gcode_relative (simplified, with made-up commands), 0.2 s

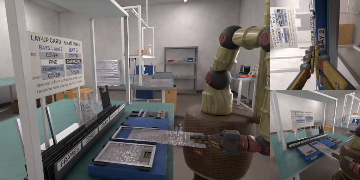R 333 54 797, 56 -83 -2, -1 1 -100, 0. Base. Camera 1003 461 1152, -63 -76 -17, -77 64 -2

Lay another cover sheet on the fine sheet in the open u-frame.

G91 G1 X5.6 Y-3.2 Z0.0
